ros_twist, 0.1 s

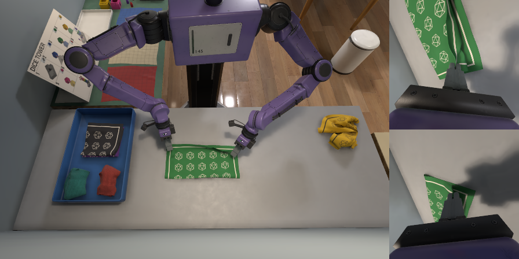R 436 -232 818, 56 10 -82, -81 -14 -57, 2. L 495 75 819, 39 -41 -82, -58 58 -57, 2. Base. Camera 784 -129 1757, -42 3 -91, 9 100 -1

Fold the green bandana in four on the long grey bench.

right_twist: {linear: {x: 0.000, y: 0.000, z: 0.000}, angular: {x: 0.00, y: 0.00, z: 0.00}}
right_gripper: {position: 0.004}
left_twist: {linear: {x: -0.001, y: -0.007, z: -0.006}, angular: {x: -0.04, y: -0.03, z: -0.04}}
left_gripper: {position: 0.002}
cmd_vel: {linear: {x: 0.000, y: 0.000}, angular: {z: 0.00}}
